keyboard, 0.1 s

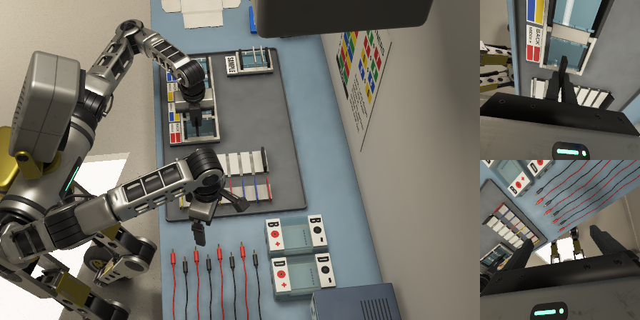R -69 1227 674, 0 100 0, -29 0 -96, 110. L -128 1456 1127, 1 100 -1, 99 -1 10, 7. Base. Camera 1559, 0 83 56, 100 0 0

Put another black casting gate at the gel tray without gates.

L> a12 f3 w6 x1
